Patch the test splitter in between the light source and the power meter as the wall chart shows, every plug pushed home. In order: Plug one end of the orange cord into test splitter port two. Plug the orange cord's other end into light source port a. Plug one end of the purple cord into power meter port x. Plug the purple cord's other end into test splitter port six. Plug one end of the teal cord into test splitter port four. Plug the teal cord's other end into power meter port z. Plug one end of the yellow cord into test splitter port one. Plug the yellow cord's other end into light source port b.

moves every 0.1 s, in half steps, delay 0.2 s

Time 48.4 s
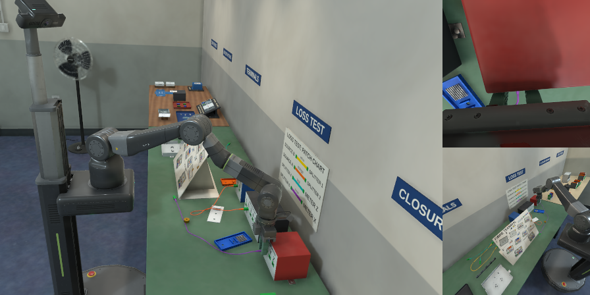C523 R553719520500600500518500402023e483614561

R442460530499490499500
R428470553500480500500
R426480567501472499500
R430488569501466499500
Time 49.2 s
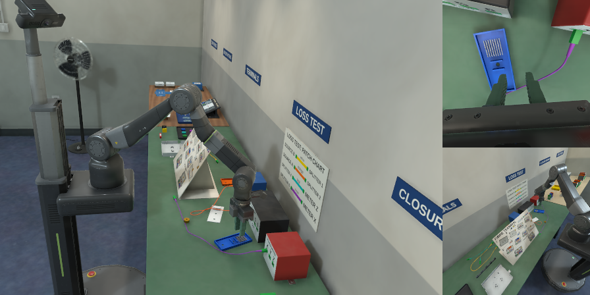C523 R530711540502600500547499412030e473588571

R434498570500464500500
R437498570500464500500
R436498571500464500500
R436498571501464499500
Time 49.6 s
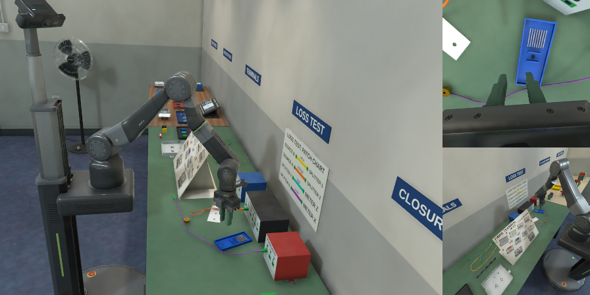C523 R516711555502600501569499428030e467578579

R434498570500462497500
R436500569500462497500
R436500571500464500500
R436498571500464500500
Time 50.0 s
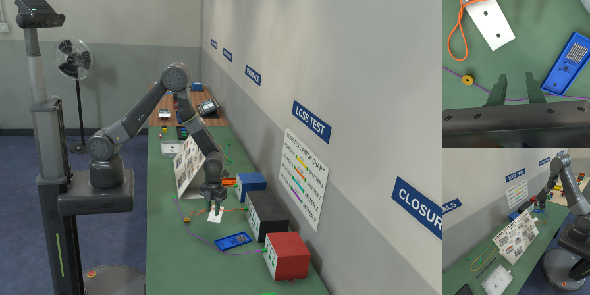C523 R503711570504600501587498450030e462571587

R434498570501464499500
R436498569500464497500
R437500570499462499500
R437500570499462499500
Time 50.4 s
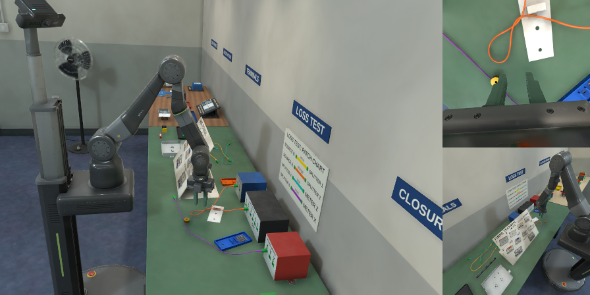C523 R489711585504600502597497475030e457567597

R436502569501464499500
R436506569501464499500
R436512569500464497500
R437516567500464497500
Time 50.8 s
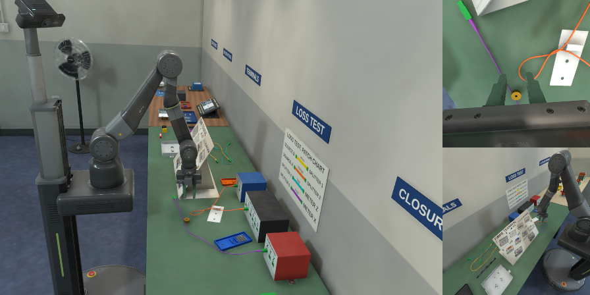C523 R476712600505600503600495504030e452564609

R444524560499468499500
R454530550500474500500
R465530536501482499500
R478526523501492499500
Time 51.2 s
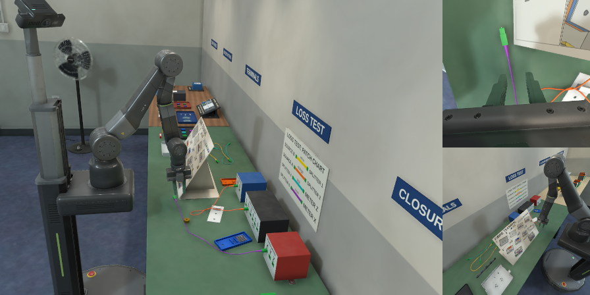C523 R463716614505600503596494529030e449566624

R489514511500498500500
hold
R497498500
hold
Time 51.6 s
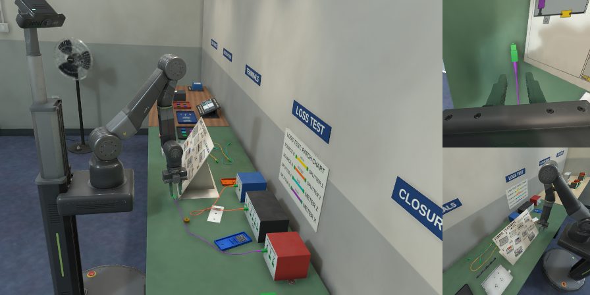C523 R459721619506600504594493534030e452571632

hold
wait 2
R500500497
hold
hold
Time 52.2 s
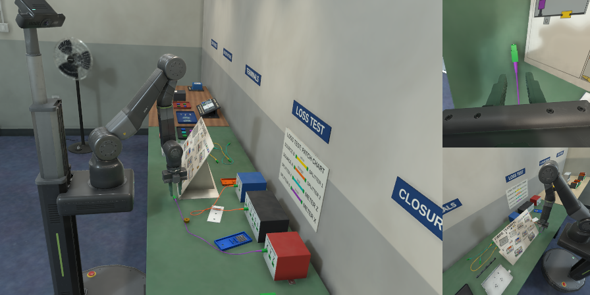C523 R459721619506600504594493534030e451571633

hold
R500506500500500500485
R500516500
R500528500
R499534501e528532511
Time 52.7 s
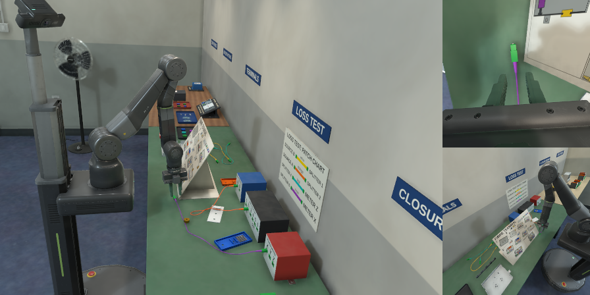C523 R460722619506600504594493534030e452572633

R499532501e527530507
R500524500500500500493
R500516500
R497508500
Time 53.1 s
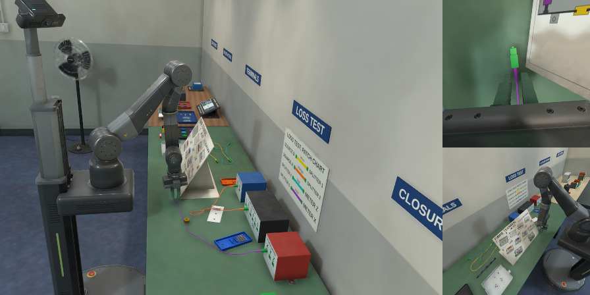C523 R460729619506600504594494534006e458578635

R496506499
R494504497
R484504496499500504500
R474502492496500507500
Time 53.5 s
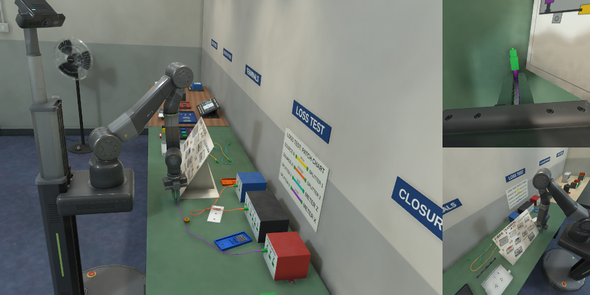C523 R460730619506600504594493534007e459580636

R472502492494500509500
R473500493496500507517
R483500495496500504500
hold
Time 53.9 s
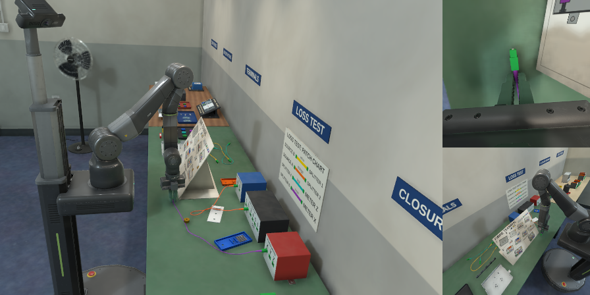C523 R455730618501600501594499534007e459581638

hold
hold
hold
hold
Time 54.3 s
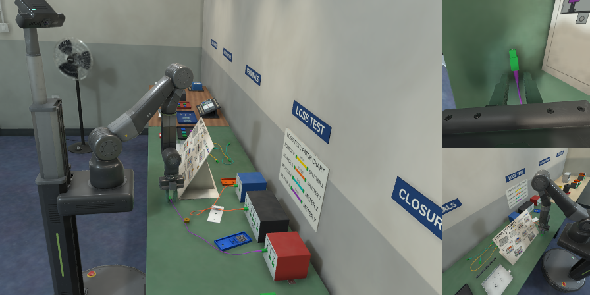C523 R454731617500600500594500534024e459582639

hold
R494500511500496500500
R489500523500492500500
R488500527
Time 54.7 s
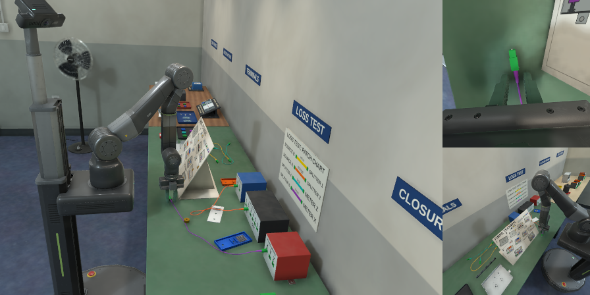C523 R454731618500600500594500534024e459582639

R489500523500496500500
hold
R497498503
hold
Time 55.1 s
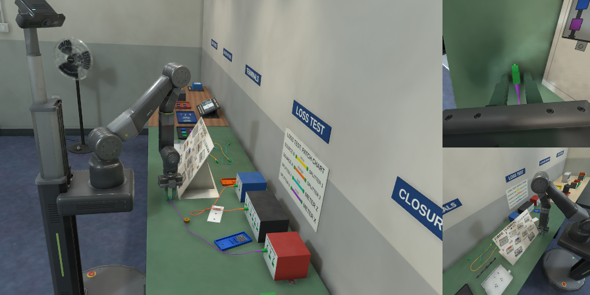C523 R452731623500600500592500539024e455582645

R499498499500500500476
hold
hold
hold
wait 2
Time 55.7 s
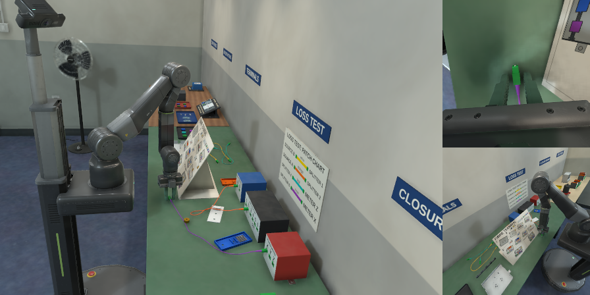C523 R452731623499600500592501539024e455582645

hold
hold
R500474497
R500446492500504500500
R500432463500516500500
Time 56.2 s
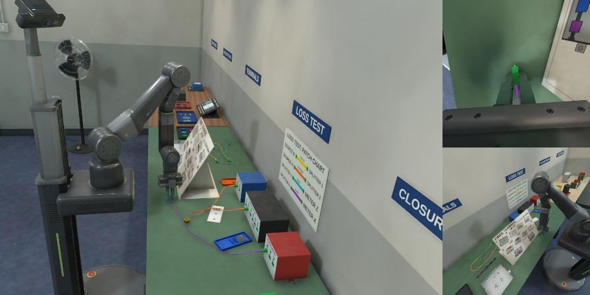C523 R452731623499600500592501539010e455582645

R501434434500530500500
R503452408500538500500
R503476397500538500500
R505492392499538499500
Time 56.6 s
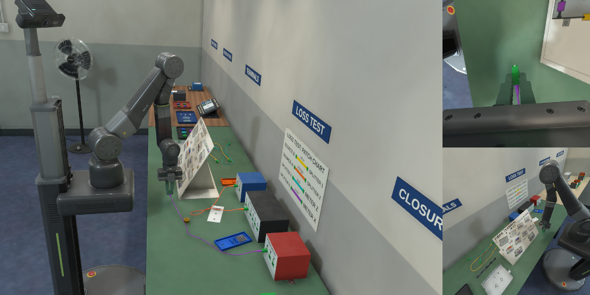C523 R452718616499600500596501527010e448568632

R507500392497538500500
R514504394499540501500
R526504396499540501500
R539504401497538500500
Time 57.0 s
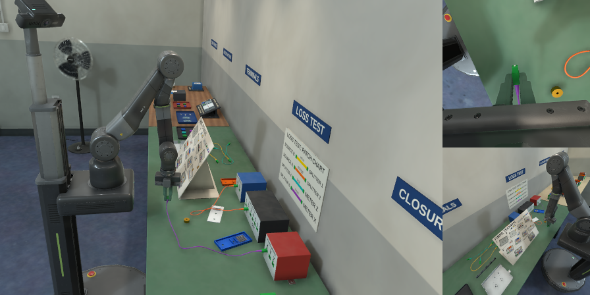C523 R453715593499600500600501499010e453565610

R550502406497538500500
R563502413499540499500
R573500420499540499500
R581500431499538501500
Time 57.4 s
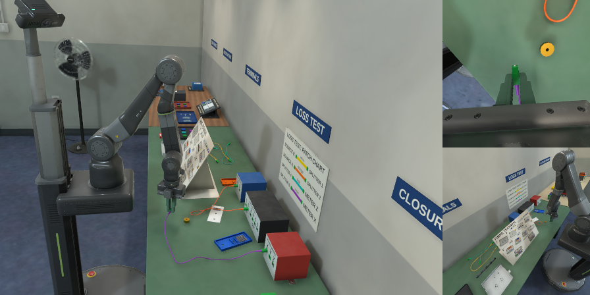C523 R461715572499600500595501470010e456566589

R586498441499538501500
R590498445497538500500
R591498447499540499500
R591496450499540499500
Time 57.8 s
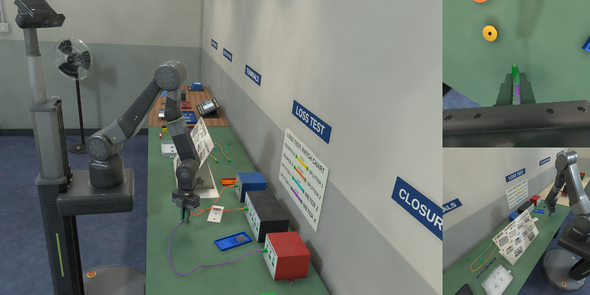C523 R478716556498600500582502443010e458569578

R591496450499538499500
R593496454499538499500
R596496462500538500500
R599496479500538500500
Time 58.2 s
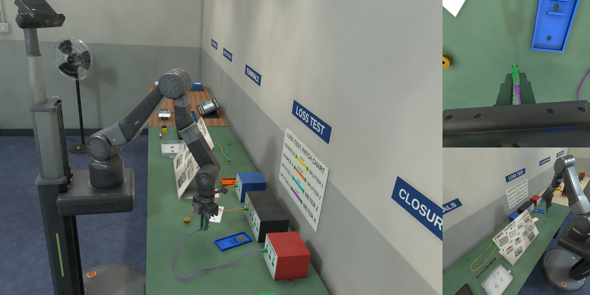C523 R498715545498600500562501422010e463576572

R599494499499538499500
R592494532497538500500
R583498556499536499500
R576508560499524499500
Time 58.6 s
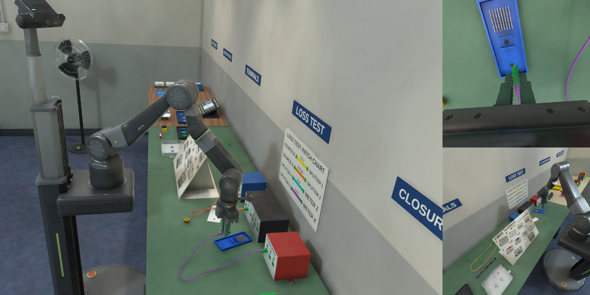C523 R520715539498600500537501407010e470585571

R568516547500512500500
R554520531
R536518515
R517508505
